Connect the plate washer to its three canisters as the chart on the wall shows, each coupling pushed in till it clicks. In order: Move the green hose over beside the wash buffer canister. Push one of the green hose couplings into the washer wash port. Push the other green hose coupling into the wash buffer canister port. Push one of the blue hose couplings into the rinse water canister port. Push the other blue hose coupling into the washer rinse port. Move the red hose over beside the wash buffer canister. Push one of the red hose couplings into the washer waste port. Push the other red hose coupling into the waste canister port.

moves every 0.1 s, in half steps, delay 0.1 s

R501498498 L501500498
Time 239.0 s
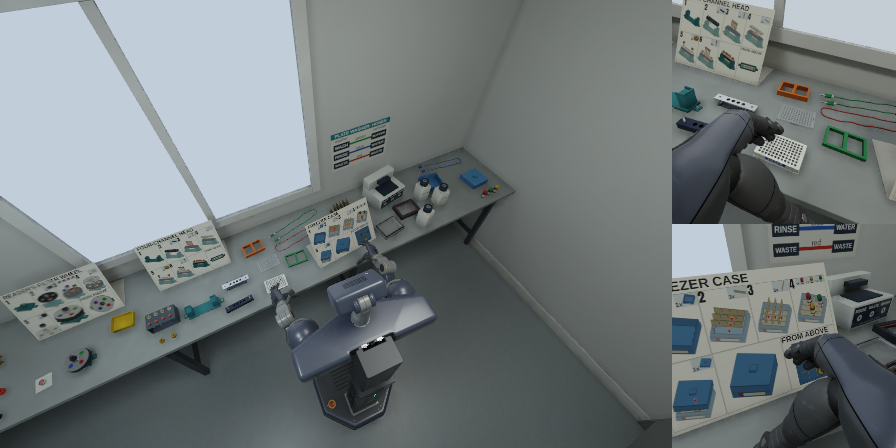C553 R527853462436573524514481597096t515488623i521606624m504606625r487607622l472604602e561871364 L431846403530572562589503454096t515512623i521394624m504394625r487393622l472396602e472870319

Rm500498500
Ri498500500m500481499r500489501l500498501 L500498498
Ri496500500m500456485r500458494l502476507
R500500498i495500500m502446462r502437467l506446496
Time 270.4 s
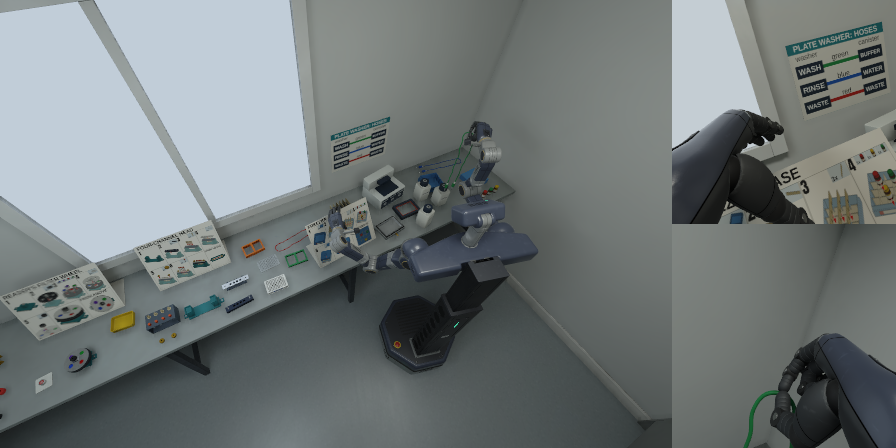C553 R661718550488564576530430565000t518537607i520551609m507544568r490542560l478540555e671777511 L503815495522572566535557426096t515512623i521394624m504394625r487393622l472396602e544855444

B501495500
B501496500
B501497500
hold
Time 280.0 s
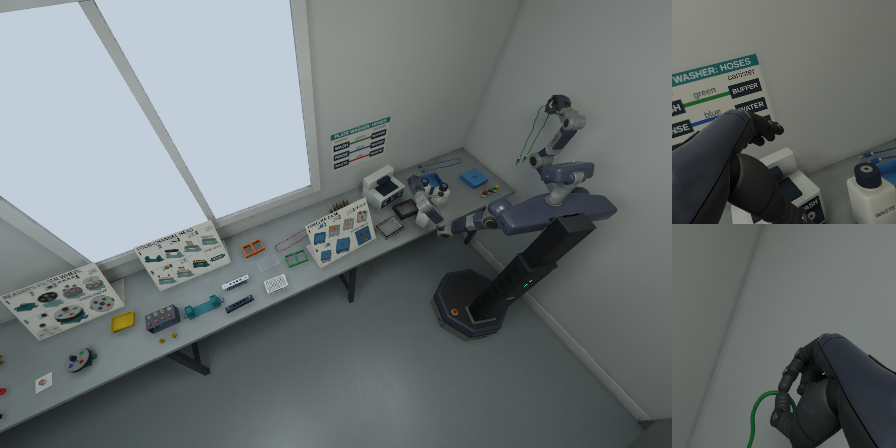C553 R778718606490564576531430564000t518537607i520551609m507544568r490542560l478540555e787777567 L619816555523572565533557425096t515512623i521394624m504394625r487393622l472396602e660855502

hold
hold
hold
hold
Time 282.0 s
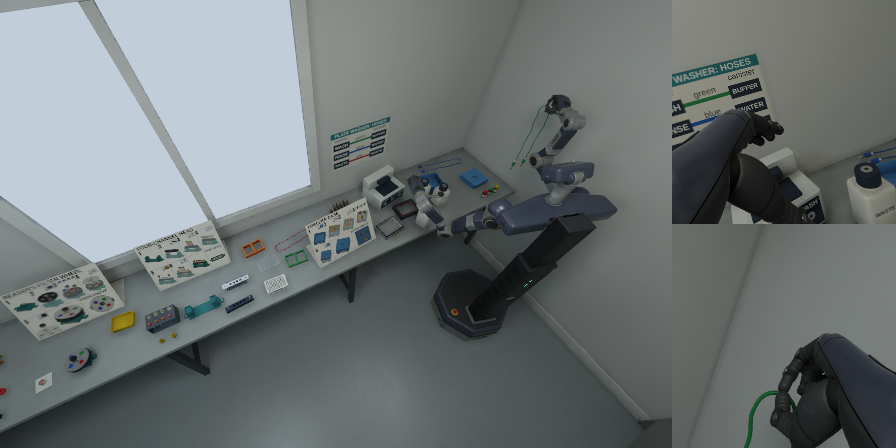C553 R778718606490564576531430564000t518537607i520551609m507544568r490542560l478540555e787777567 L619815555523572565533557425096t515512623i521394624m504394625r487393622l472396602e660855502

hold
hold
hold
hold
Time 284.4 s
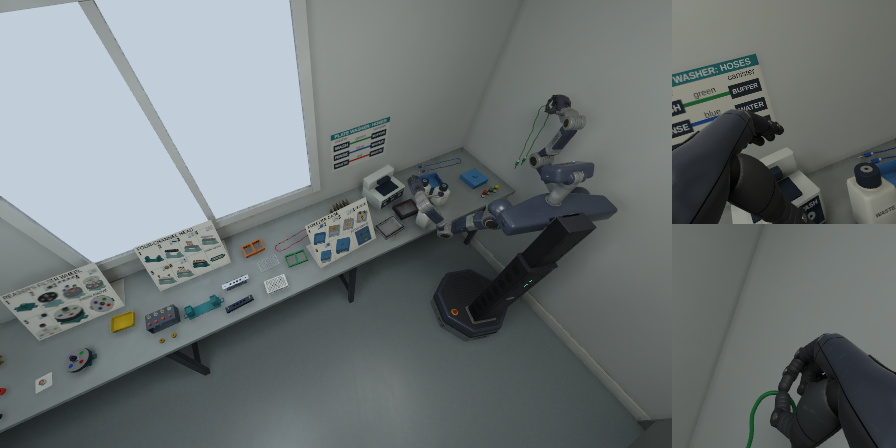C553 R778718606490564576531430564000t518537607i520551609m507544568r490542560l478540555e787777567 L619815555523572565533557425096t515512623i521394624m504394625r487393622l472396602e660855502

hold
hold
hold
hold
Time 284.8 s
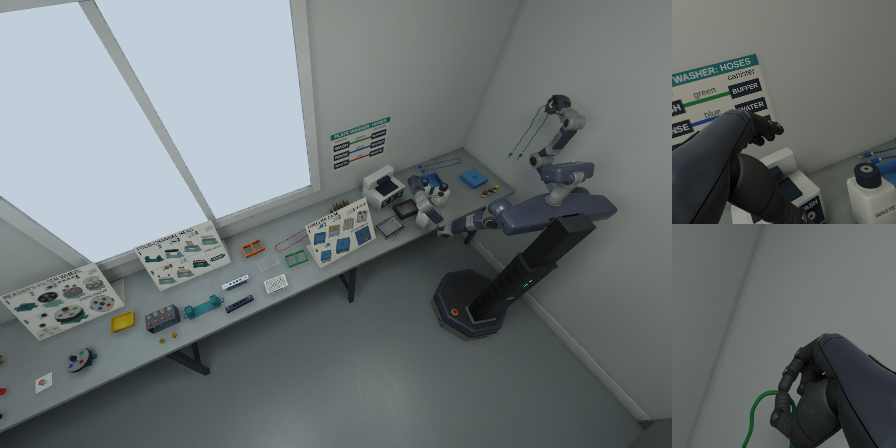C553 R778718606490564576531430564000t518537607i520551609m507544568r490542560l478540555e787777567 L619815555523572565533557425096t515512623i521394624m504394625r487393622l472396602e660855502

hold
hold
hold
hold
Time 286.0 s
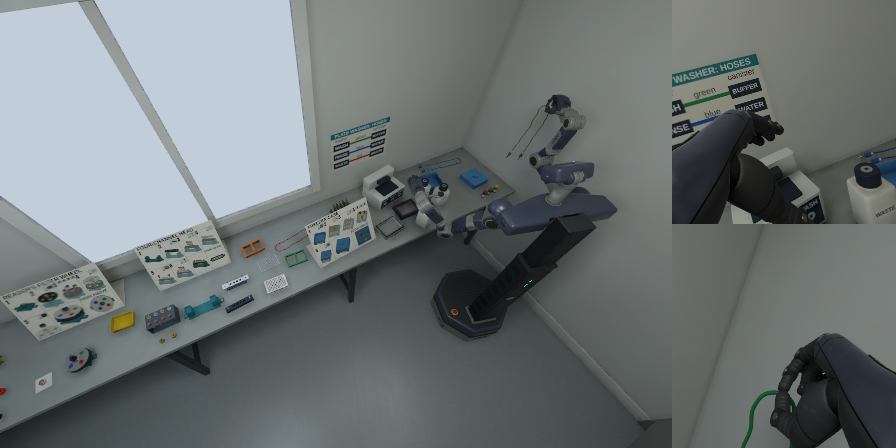C553 R778718606490564576531430564000t518537607i520551609m507544568r490542560l478540555e787777567 L619815555523572565533557425096t515512623i521394624m504394625r487393622l472396602e660855502

hold
hold
hold
hold
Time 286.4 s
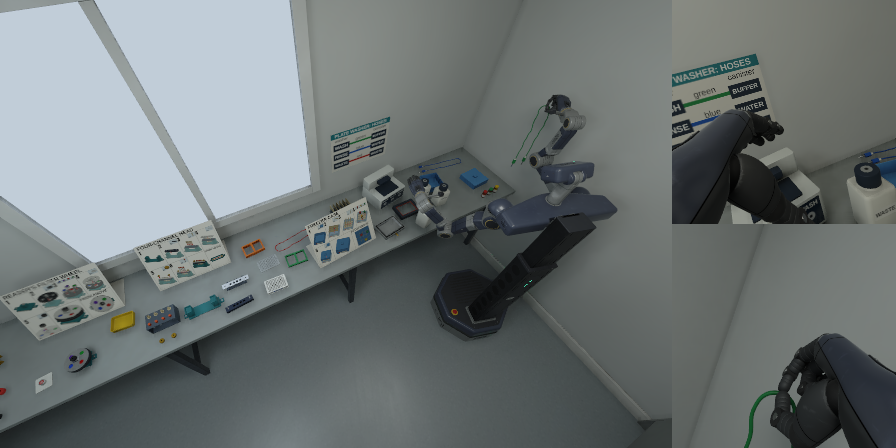C553 R778718606490564576531430564000t518537607i520551609m507544568r490542560l478540555e787777567 L619815555523572565533557425096t515512623i521394624m504394625r487393622l472396602e660855502

hold
hold
hold
hold
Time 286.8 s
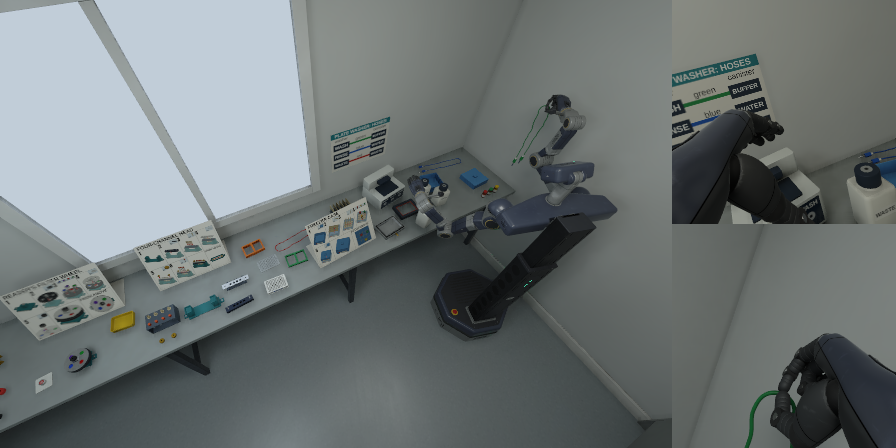C553 R778718606490564576531430564000t518537607i520551609m507544568r490542560l478540555e787777567 L619815555523572565533557425096t515512623i521394624m504394625r487393622l472396602e660855502

hold
hold
hold
hold
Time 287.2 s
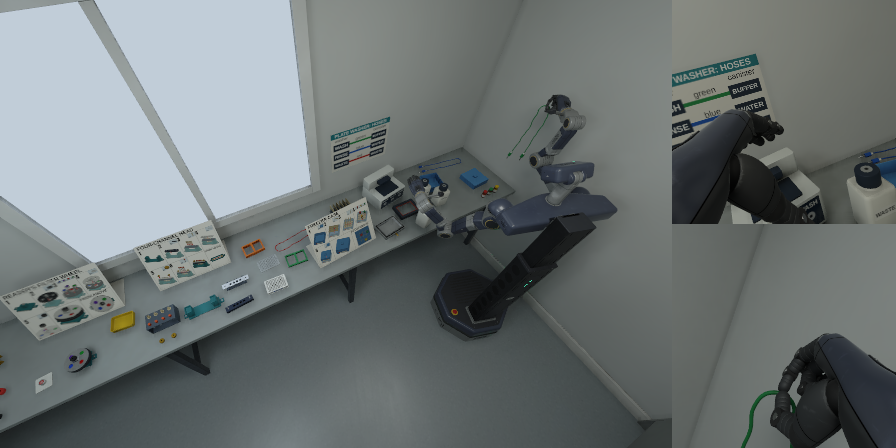C553 R778718606490564576531430564000t518537607i520551609m507544568r490542560l478540555e787777567 L619815555523572565533557425096t515512623i521394624m504394625r487393622l472396602e660855502

hold
hold
hold
hold
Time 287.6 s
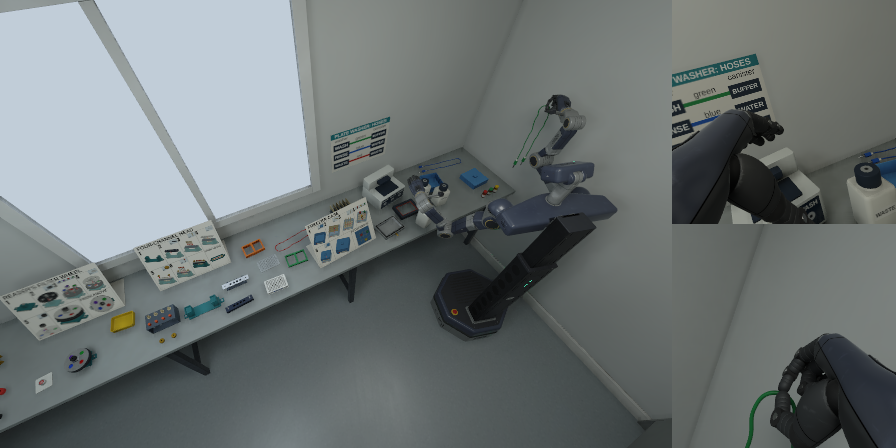C553 R778718606490564576531430564000t518537607i520551609m507544568r490542560l478540555e787777567 L619815555523572565533557425096t515512623i521394624m504394625r487393622l472396602e660855502

hold
hold
hold
hold
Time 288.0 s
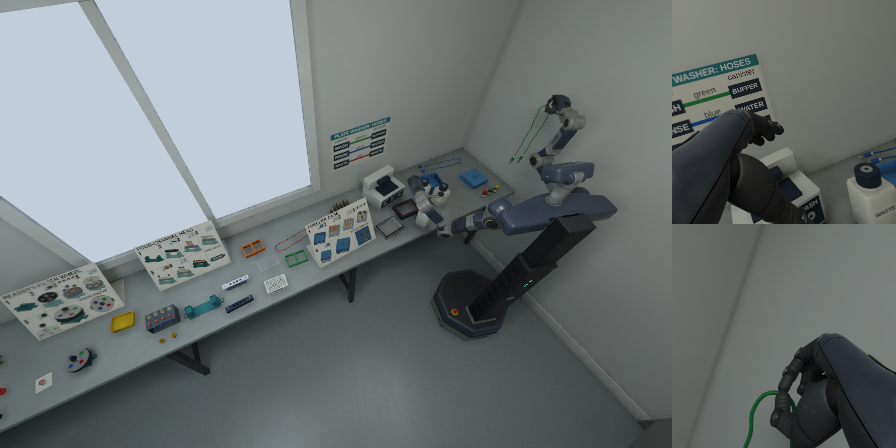C553 R778718606490564576531430564000t518537607i520551609m507544568r490542560l478540555e787777567 L619815555523572565533557425096t515512623i521394624m504394625r487393622l472396602e660855502

hold
hold
hold
hold
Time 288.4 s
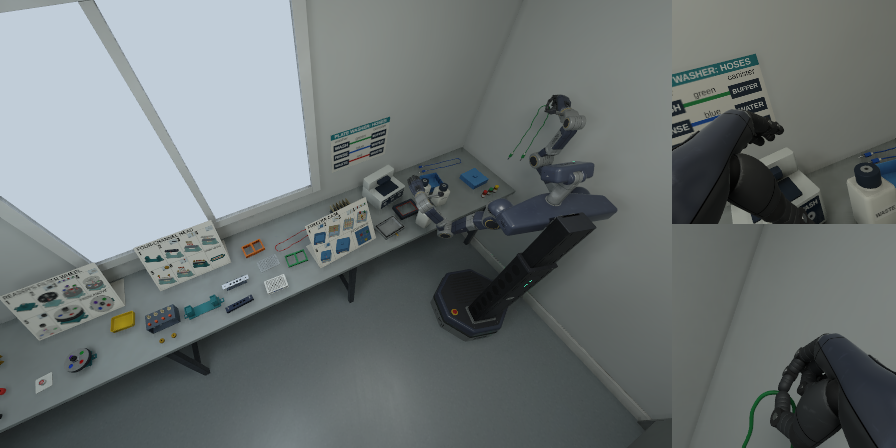C553 R778718606490564576531430564000t518537607i520551609m507544568r490542560l478540555e787777567 L619815555523572565533557425096t515512623i521394624m504394625r487393622l472396602e660855502

hold
hold
hold
hold
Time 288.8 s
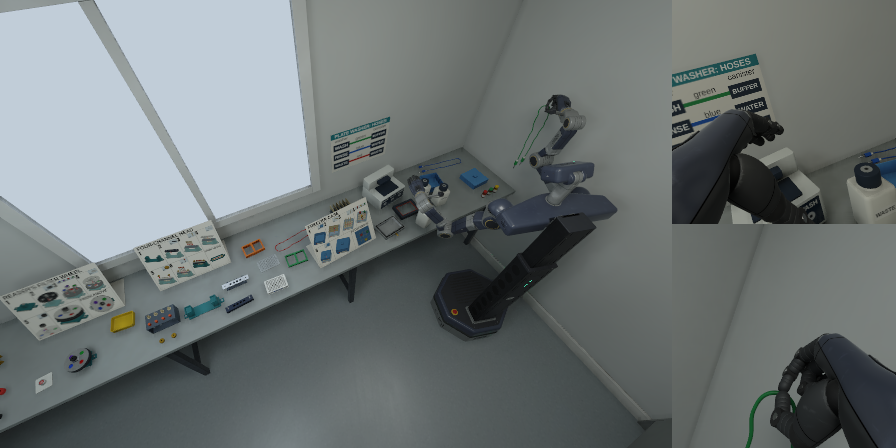C553 R778718606490564576531430564000t518537607i520551609m507544568r490542560l478540555e787777567 L619815555523572565533557425096t515512623i521394624m504394625r487393622l472396602e660855502

hold
hold
hold
hold
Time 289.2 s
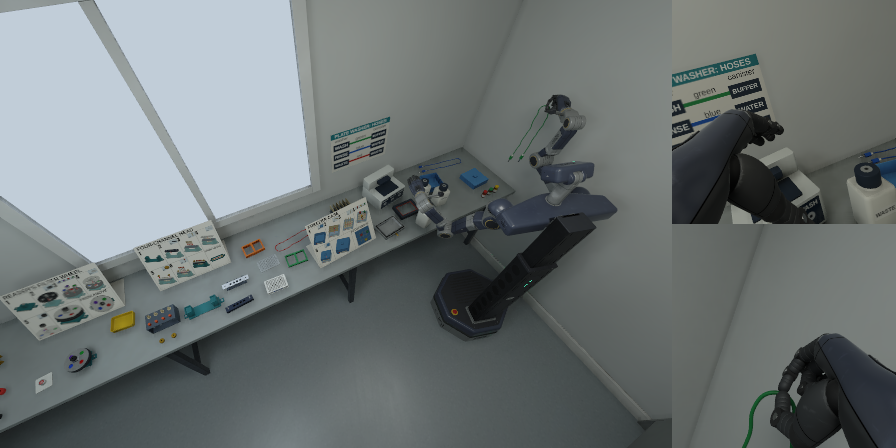C553 R778718606490564576531430564000t518537607i520551609m507544568r490542560l478540555e787777567 L619815555523572565533557425096t515512623i521394624m504394625r487393622l472396602e660855502

hold
hold
hold
hold
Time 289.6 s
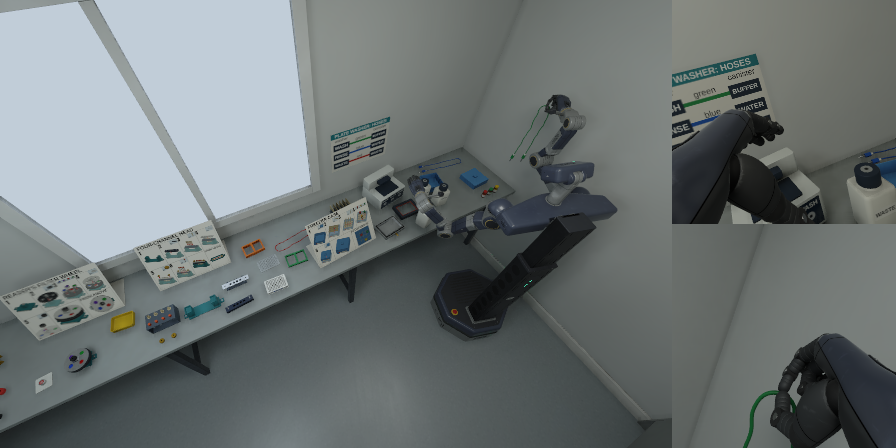C553 R778718606490564576531430564000t518537607i520551609m507544568r490542560l478540555e787777567 L619815555523572565533557425096t515512623i521394624m504394625r487393622l472396602e660855502

hold
hold
hold
hold
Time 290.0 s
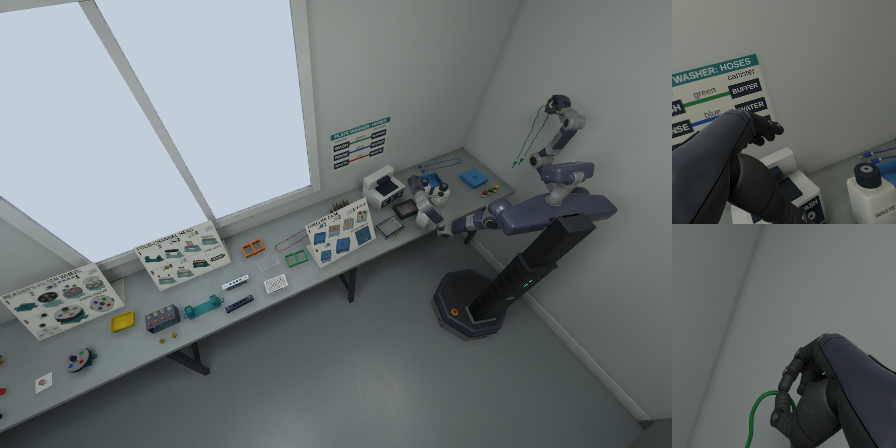C553 R778718606490564576531430564000t518537607i520551609m507544568r490542560l478540555e787777567 L619815555523572565533557425096t515512623i521394624m504394625r487393622l472396602e660855502

hold
hold
hold
hold
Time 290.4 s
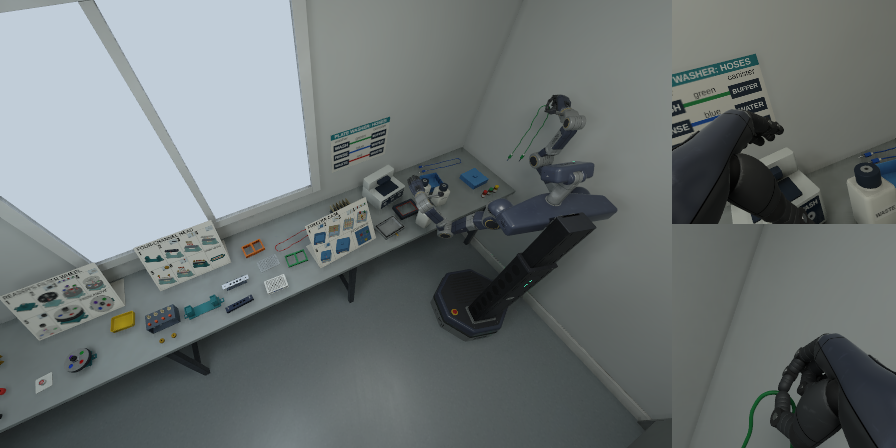C553 R778718606490564576531430564000t518537607i520551609m507544568r490542560l478540555e787777567 L619815555523572565533557425096t515512623i521394624m504394625r487393622l472396602e660855502

hold
hold
hold
hold
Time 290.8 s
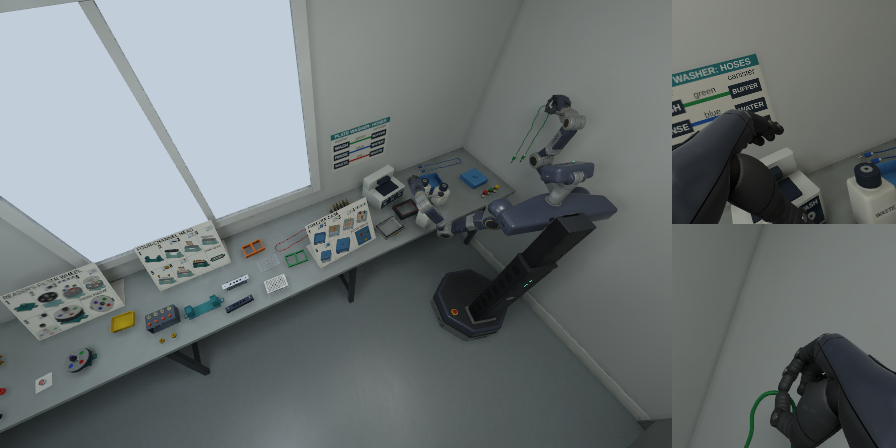C553 R778718606490564576531430564000t518537607i520551609m507544568r490542560l478540555e787777567 L619815555523572565533557425096t515512623i521394624m504394625r487393622l472396602e660855502

hold
hold
hold
hold
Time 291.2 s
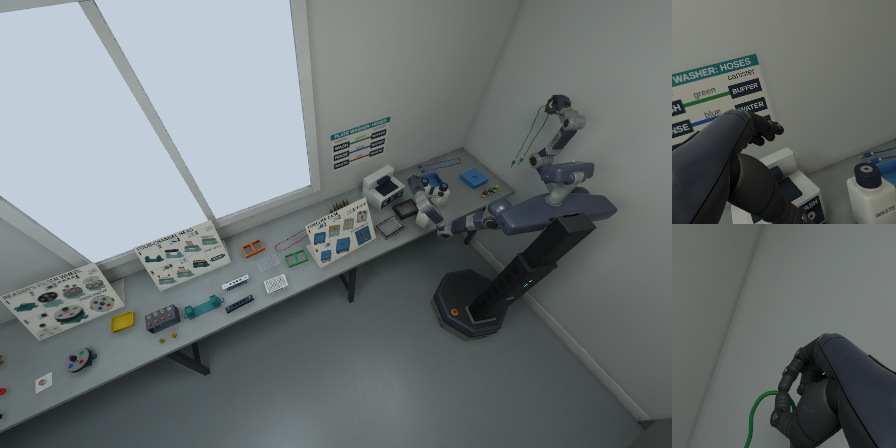C553 R778718606490564576531430564000t518537607i520551609m507544568r490542560l478540555e787777567 L619815555523572565533557425096t515512623i521394624m504394625r487393622l472396602e660855502

hold
hold
hold
hold
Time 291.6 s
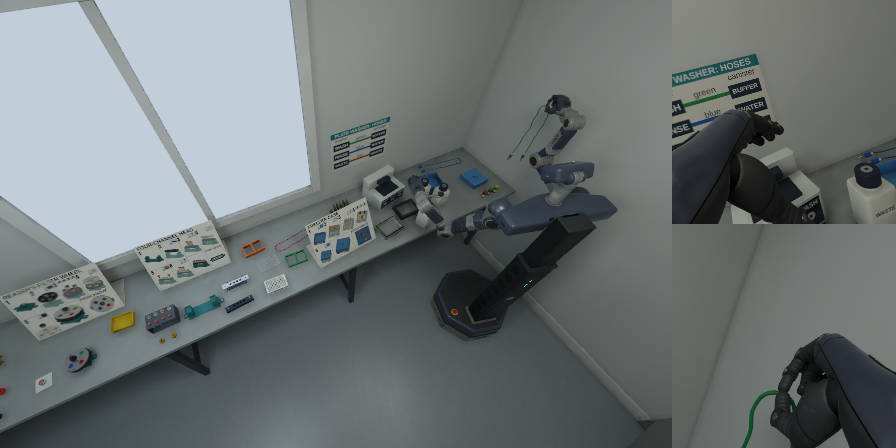C553 R778718606490564576531430564000t518537607i520551609m507544568r490542560l478540555e787777567 L619815555523572565533557425096t515512623i521394624m504394625r487393622l472396602e660855502

hold
hold
hold
hold
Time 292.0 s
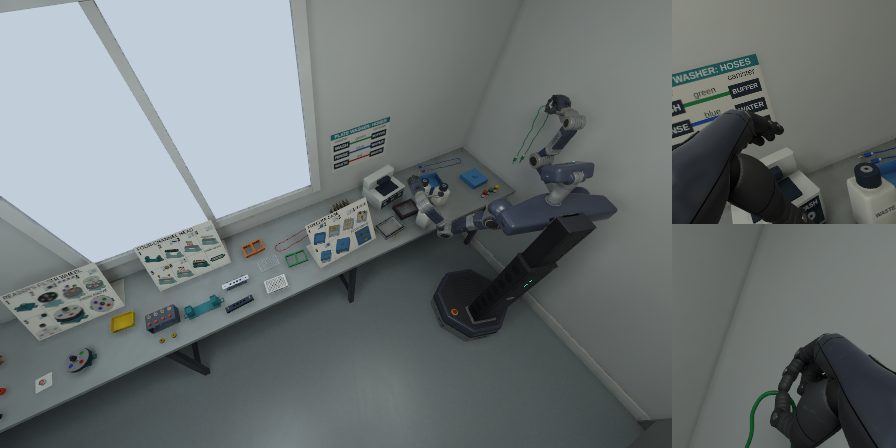C553 R778718606490564576531430564000t518537607i520551609m507544568r490542560l478540555e787777567 L619815555523572565533557425096t515512623i521394624m504394625r487393622l472396602e660855502

hold
hold
hold
hold
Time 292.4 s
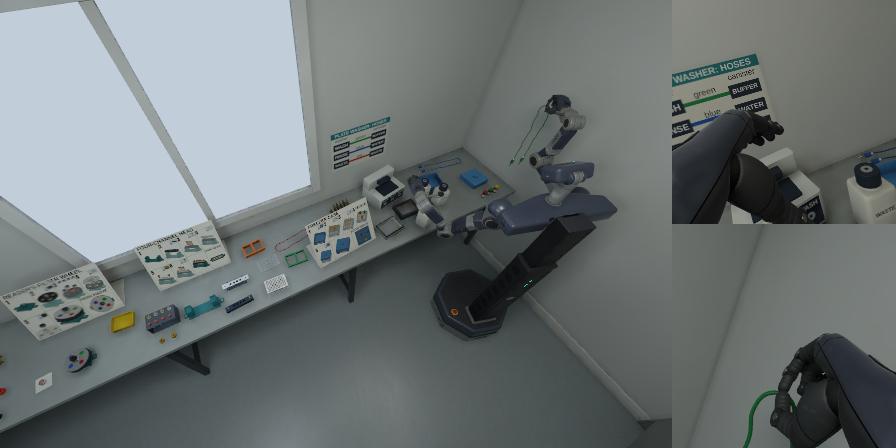C553 R778718606490564576531430564000t518537607i520551609m507544568r490542560l478540555e787777567 L619815555523572565533557425096t515512623i521394624m504394625r487393622l472396602e660855502

hold
hold
hold
hold
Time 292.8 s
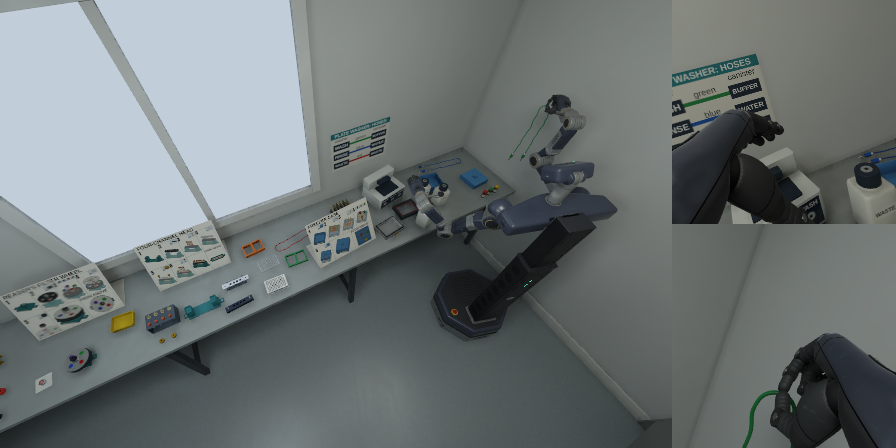C553 R778718606490564576531430564000t518537607i520551609m507544568r490542560l478540555e787777567 L619815555523572565533557425096t515512623i521394624m504394625r487393622l472396602e660855502

hold
hold
hold
hold
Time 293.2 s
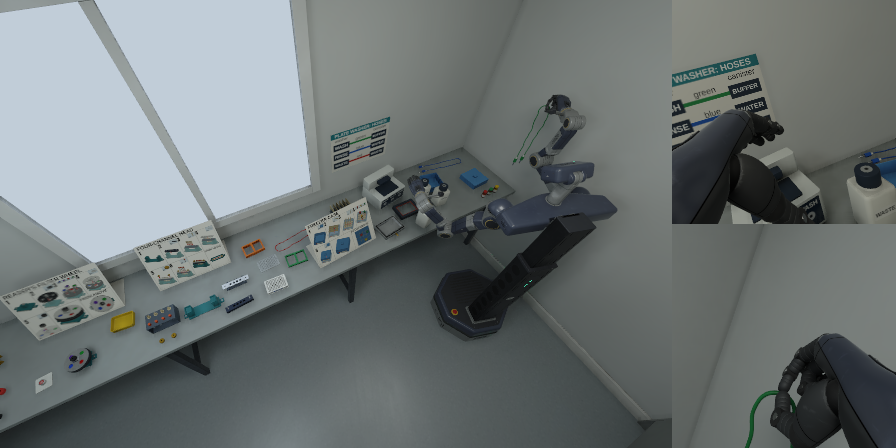C553 R778718606490564576531430564000t518537607i520551609m507544568r490542560l478540555e787777567 L619815555523572565533557425096t515512623i521394624m504394625r487393622l472396602e660855502

hold
hold
hold
hold
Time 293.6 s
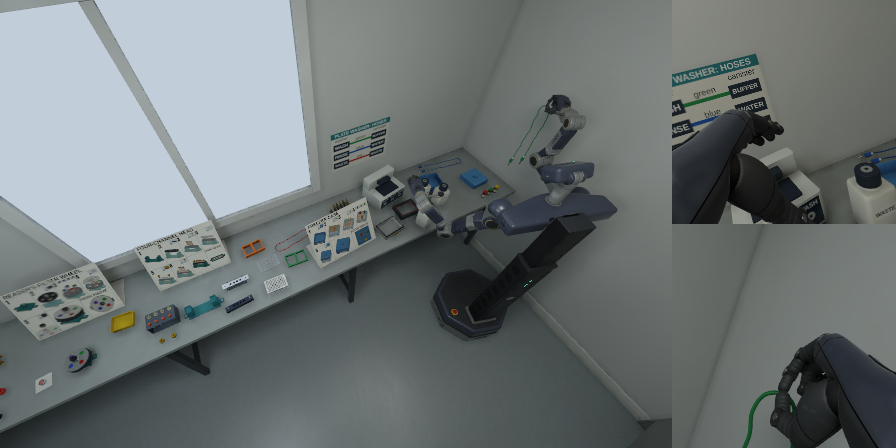C553 R778718606490564576531430564000t518537607i520551609m507544568r490542560l478540555e787777567 L619815555523572565533557425096t515512623i521394624m504394625r487393622l472396602e660855502

hold
hold
hold
hold
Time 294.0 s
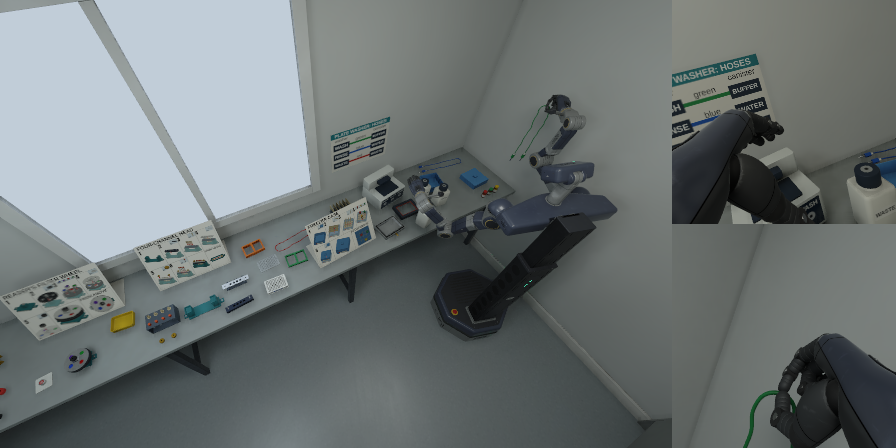C553 R778718606490564576531430564000t518537607i520551609m507544568r490542560l478540555e787777567 L619815555523572565533557425096t515512623i521394624m504394625r487393622l472396602e660855502

hold
hold
hold
hold
